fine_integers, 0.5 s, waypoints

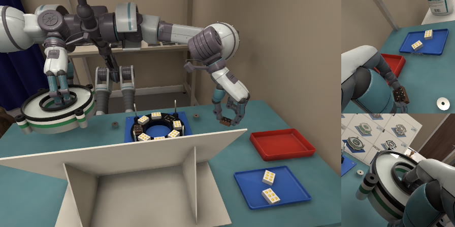R 600 9 138, 16 1 -99, 99 7 16, 48, tips 20 24 153, 34 91 155, 9 92 154. L 697 553 80, -1 -1 -100, -62 -78 2, 16, tips 21 -33 153, 23 -83 155, 9 -56 79. Base. Camera 1206 333 482, -81 5 -59, 7 100 -2
60034,912,13775,20608,22208,1735,4764,2041,2380,15307,3374,9139,15472,917,9229,15431,69652,55295,7979,29548,-10275,-163,1642,2123,-3272,15321,2265,-8345,15494,863,-5565,7907,0,0,0

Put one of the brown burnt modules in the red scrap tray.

60014,907,13994,20540,22130,1881,3267,2332,5875,14412,3234,7295,15053,784,7569,14899,75906,68775,6733,29789,-9826,69,114,2251,-4777,14967,2464,-6784,15113,865,-5490,7970,15,1,-2
